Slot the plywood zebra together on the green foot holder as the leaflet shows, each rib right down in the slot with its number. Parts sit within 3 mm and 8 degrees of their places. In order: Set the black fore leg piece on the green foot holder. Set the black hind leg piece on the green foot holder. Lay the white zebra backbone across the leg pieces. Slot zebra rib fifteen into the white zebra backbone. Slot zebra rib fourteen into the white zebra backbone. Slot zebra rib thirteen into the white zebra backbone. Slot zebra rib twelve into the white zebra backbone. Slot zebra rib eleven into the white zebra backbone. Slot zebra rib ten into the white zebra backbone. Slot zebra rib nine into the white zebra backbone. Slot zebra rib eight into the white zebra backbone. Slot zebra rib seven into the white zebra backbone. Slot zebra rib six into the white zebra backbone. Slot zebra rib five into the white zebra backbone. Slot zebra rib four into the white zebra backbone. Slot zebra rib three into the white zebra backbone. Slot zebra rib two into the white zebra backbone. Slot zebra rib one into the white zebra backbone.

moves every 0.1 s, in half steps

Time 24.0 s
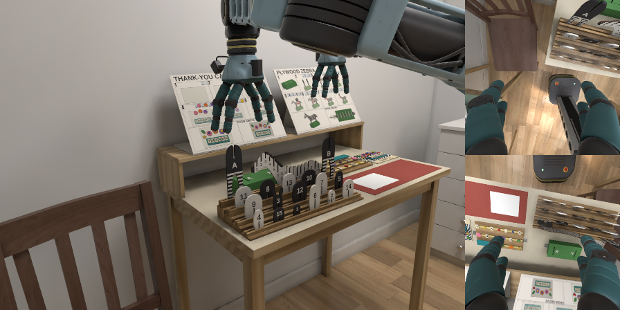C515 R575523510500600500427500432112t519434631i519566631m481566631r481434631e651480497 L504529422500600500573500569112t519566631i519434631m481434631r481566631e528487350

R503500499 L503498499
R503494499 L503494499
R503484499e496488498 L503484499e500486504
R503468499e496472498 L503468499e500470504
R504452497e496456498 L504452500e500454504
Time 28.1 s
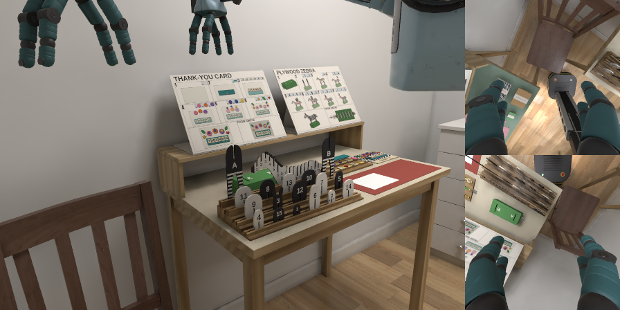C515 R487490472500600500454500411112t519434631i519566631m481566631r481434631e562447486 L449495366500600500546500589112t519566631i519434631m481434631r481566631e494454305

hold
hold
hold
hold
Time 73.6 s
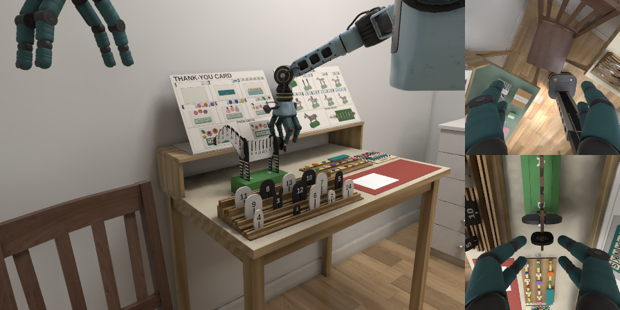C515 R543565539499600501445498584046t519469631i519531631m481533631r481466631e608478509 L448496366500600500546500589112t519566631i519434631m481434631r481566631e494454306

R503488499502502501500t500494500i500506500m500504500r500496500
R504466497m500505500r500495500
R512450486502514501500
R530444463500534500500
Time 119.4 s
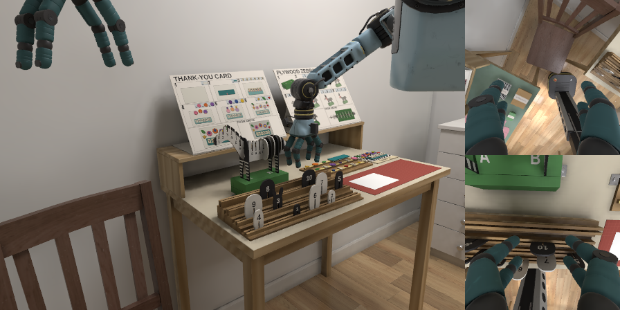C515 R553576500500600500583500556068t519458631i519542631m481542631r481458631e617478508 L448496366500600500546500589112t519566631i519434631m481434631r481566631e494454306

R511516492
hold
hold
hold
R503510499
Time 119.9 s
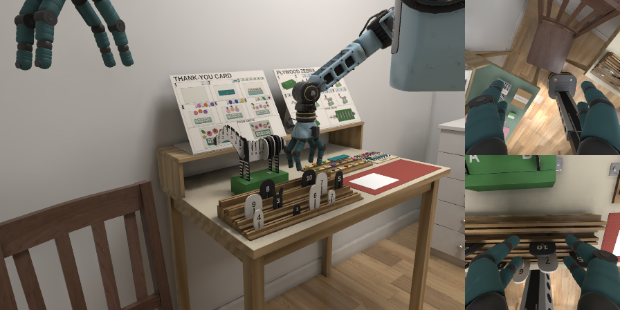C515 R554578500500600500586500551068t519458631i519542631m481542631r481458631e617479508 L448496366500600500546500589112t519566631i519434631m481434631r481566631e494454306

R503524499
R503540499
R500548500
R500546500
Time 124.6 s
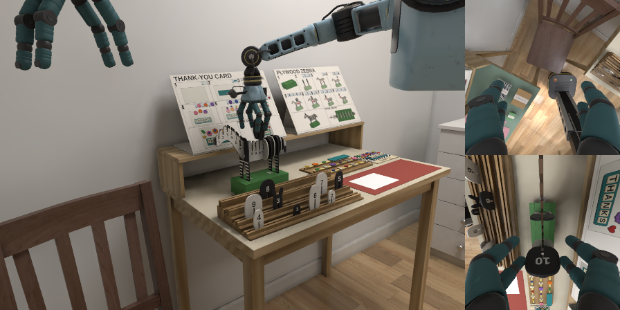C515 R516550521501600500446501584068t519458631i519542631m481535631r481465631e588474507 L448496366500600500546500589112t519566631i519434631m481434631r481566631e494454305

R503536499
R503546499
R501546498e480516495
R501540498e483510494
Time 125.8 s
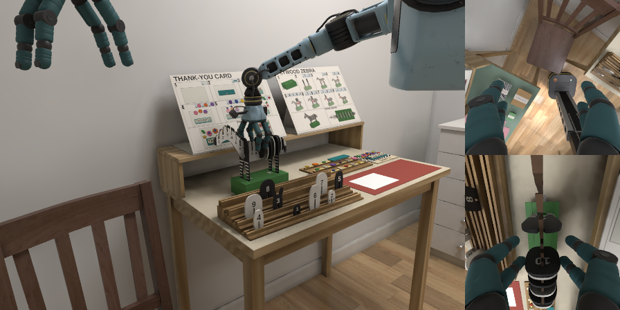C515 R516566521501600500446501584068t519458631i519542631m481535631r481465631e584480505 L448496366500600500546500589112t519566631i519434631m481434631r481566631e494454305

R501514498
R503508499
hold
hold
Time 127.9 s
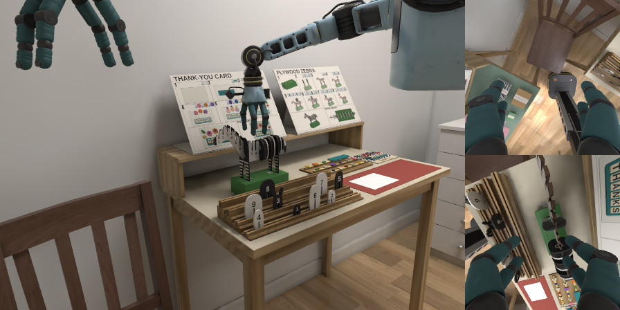C515 R515550508500600500478500598067t519459631i519542631m481541631r481460631e589473507 L448496366500600500546500589112t519566631i519434631m481434631r481566631e494454305

R496532352498586499500e465500489
R496552352498586499500
R497564355500586500500
R497570360499586502500
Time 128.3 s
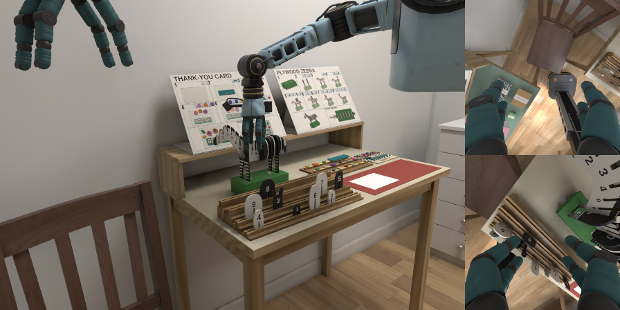C515 R514558484501600500526499596067t519459631i519542631m481541631r481460631e582473505 L448496366500600500546500589112t519566631i519434631m481434631r481566631e494454306

R496572366499584502500
R496570375497580501500
R499568387497574501500
R499562401499566502500
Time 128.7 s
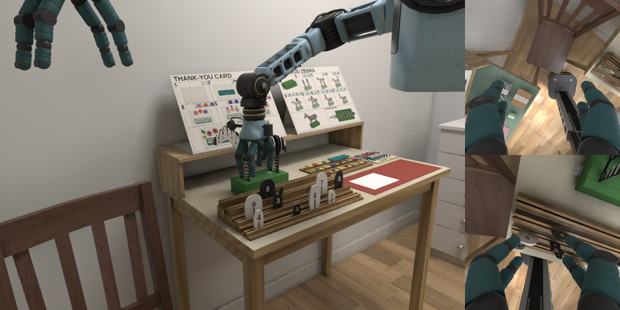C515 R513570463501600500566500575067t519459631i519542631m481541631r481459631e572479500 L448496366500600500546500589112t519566631i519434631m481434631r481566631e494454306

R500554420499556502500
R500546433499546502500
R500538451499536502500
R502530465500526500500
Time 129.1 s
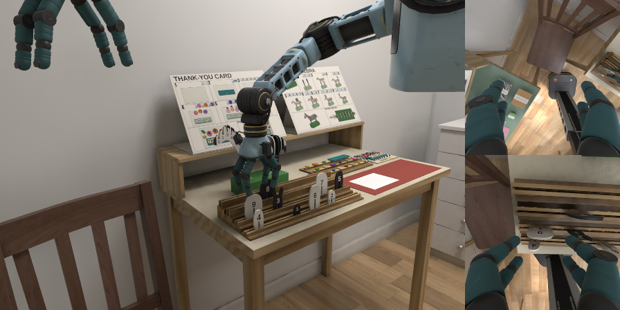C515 R512578453500600500583500556067t519459631i519542631m481541631r481459631e566485495 L448496366500600500546500589112t519566631i519434631m481434631r481566631e494454306

R502518479500516500500
R503510490
hold
hold
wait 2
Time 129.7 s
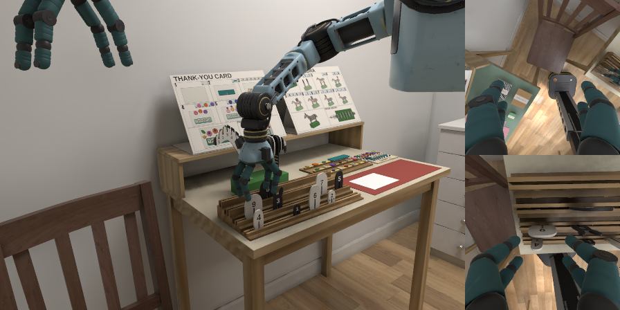C515 R512580451500600500586500552067t519459631i519542631m481541631r481459631e564487493 L448496366500600500546500589112t519566631i519434631m481434631r481566631e494454305

hold
R504498502
R503498504
hold
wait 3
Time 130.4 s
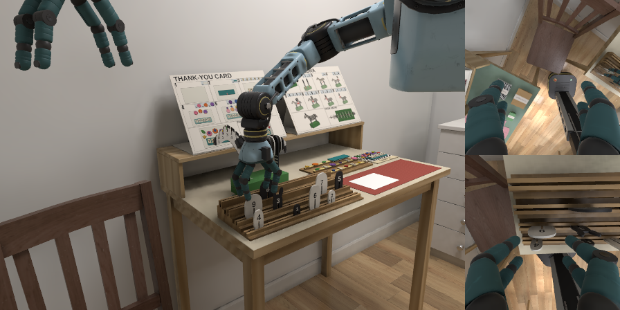C515 R512580451500600500586500552067t519459631i519542631m481541631r481459631e564487493 L448496366500600500546500589112t519566631i519434631m481434631r481566631e494454305

R503512499
R503526499e495506493
R503546499
R504558500
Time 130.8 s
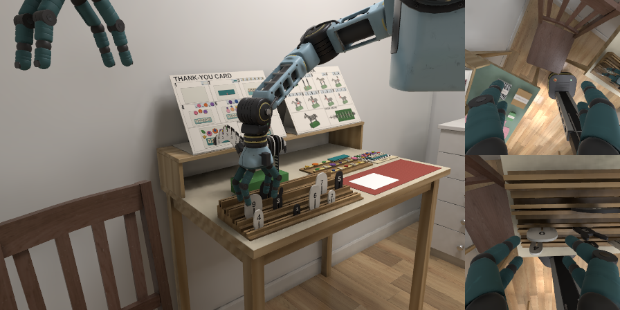C515 R512585451501600499586500552067t519459631i519542631m481541631r481459631e563488492 L448496366500600500546500589112t519566631i519434631m481434631r481566631e494454305

R503554499
R502542501
R502524501
hold
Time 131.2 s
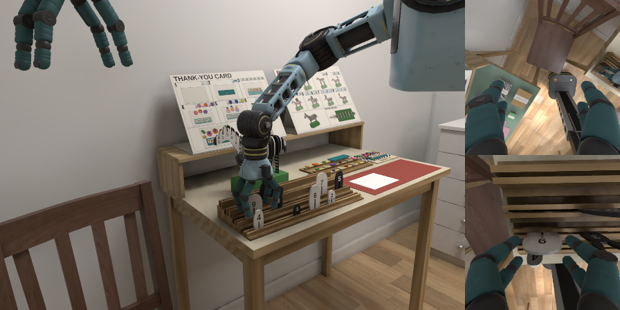C515 R512591451501600500586500552067t519459631i519542631m481541631r481459631e562493490 L448496366500600500546500589112t519566631i519434631m481434631r481566631e494454305

R504502500
hold
hold
hold
Rt500507500i500493500
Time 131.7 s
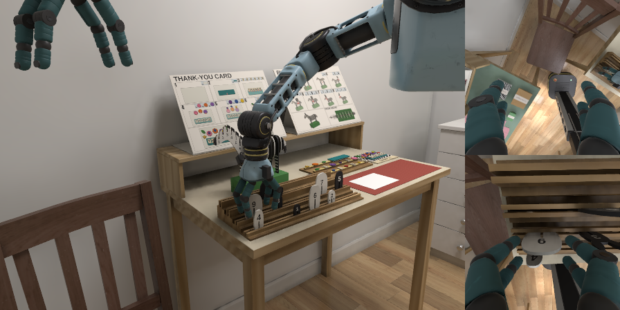C515 R512592451500600500586500552066t519459631i519542631m481541631r481459631e562493490 L448496366500600500546500589112t519566631i519434631m481434631r481566631e494454305

hold
Ri500493500
Ri500495500
Ri500494501
Rt500502499i500494500
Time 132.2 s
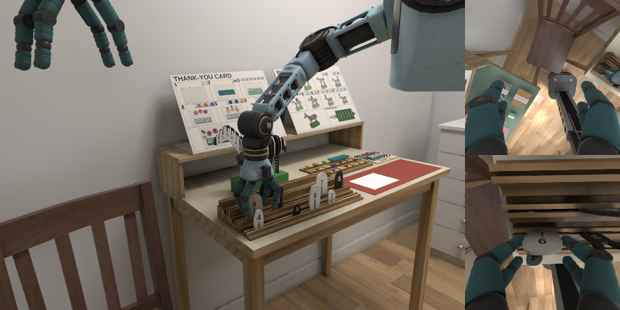C515 R512592451500600500586500552054t519465631i519535631m481541631r481459631e562493490 L448496366500600500546500589112t519566631i519434631m481434631r481566631e494454305

Rt500503499i500493500
Rt500504499i500492499
Rt500505499
Rt500506500
hold
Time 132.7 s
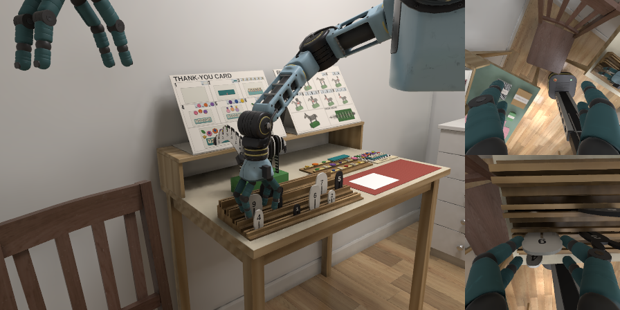C515 R512592451500600500586500552053t519465631i519534632m481541631r481459631e562493490 L448496366500600500546500589112t519566631i519434631m481434631r481566631e494454305

hold
R502482501
R502462501499498502500
R502434505499494502500
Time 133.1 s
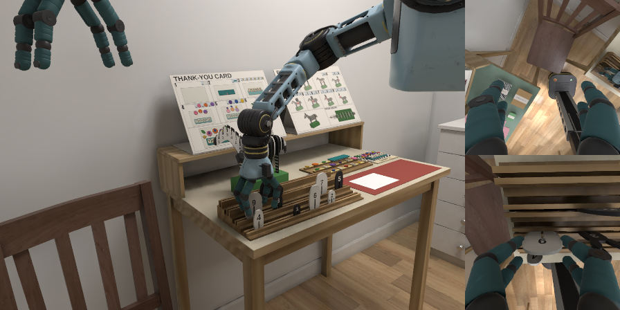C515 R512589451500600499586500552052t519466631i519534632m481541631r481459631e563492490 L448496366500600500546500589112t519566631i519434631m481434631r481566631e494454305

R505416516500486500500
R508408547500464500500
R511410584501440498500
R515414617501422498500
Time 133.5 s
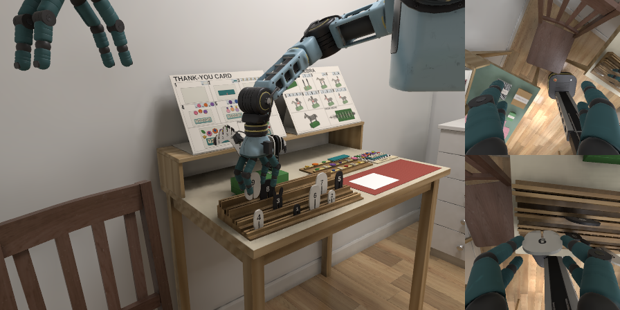C515 R513575457500600500576501565052t519466631i519534632m481541631r481459631e568483497 L448496366500600500546500589112t519566631i519434631m481434631r481566631e494454305

R517420634501414498500
R520426642501410498500
R518430646500410500500
R518432646501408498500e566468529
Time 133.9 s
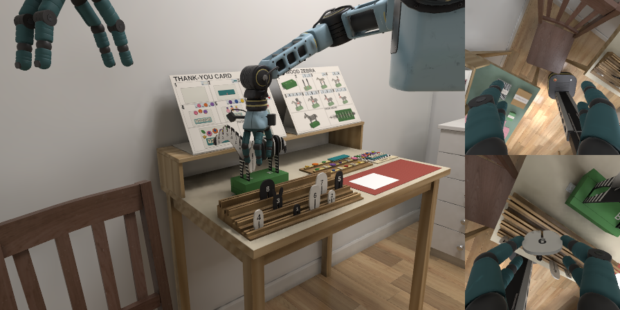C515 R515563480500600500535500594052t519466631i519534632m481541631r481459631e581476504 L448496366500600500546500589112t519566631i519434631m481434631r481566631e494454305

R518434646501408498500e555472519
R517438643503410499500e545476514
R517444639502414501500
R516450627502422501500
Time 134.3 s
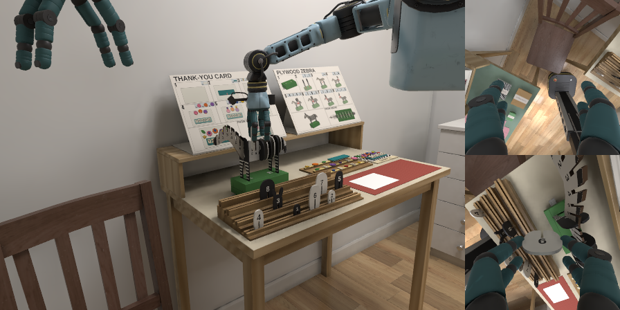C515 R518552503500600500485500599052t519466631i519534632m481541631r481459631e590472507 L448496366500600500546500589112t519566631i519434631m481434631r481566631e494454305

R516458614503430499500
R513470594503442499500
R510484577503454499500
R507504548500470500500
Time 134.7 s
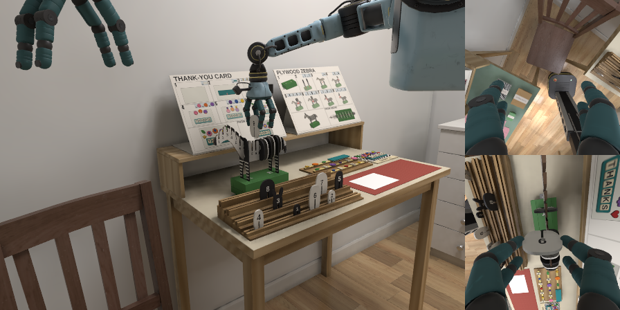C515 R520547521500600501452500587052t519466631i519534632m481541631r481459631e593471508 L448496366500600500546500589112t519566631i519434631m481434631r481566631e494454305

R504520522
R502520505
hold
hold
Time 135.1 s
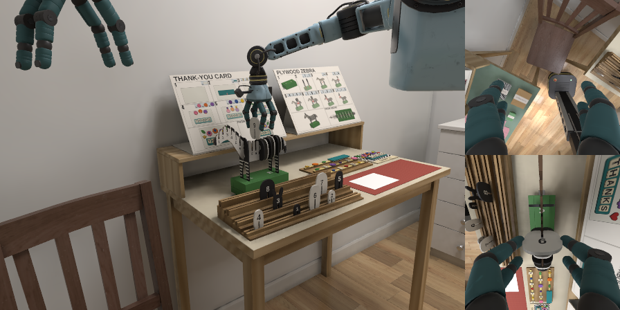C515 R520550524500600500446500584052t519466631i519534632m481541631r481459631e592473508 L448496366500600500546500589112t519566631i519434631m481434631r481566631e494454305

R503500499502500501500
hold
hold
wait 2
R502498496
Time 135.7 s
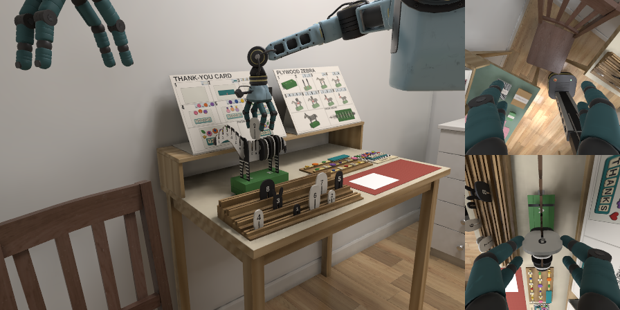C515 R520550524500600501446499584052t519466631i519534632m481541631r481459631e592473508 L448496366500600500546500589112t519566631i519434631m481434631r481566631e494454305

hold
R502498496
R502498496
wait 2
R503504499
R503510499
R503524499
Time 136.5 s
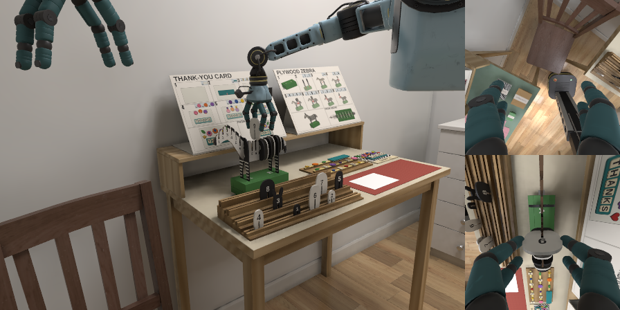C515 R520550524500600501446499584052t519466631i519534632m481541631r481459631e592473508 L448496366500600500546500589112t519566631i519434631m481434631r481566631e494454305

R502536496
R504546497
R501548498
R503542499
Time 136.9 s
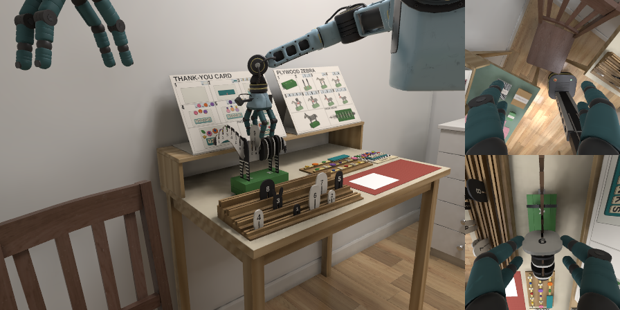C515 R520557523500600501446500584052t519466631i519534632m481541631r481459631e591475508 L448496366500600500546500589112t519566631i519434631m481434631r481566631e494454305

R501534498
R504528497
R501524498
R503522499
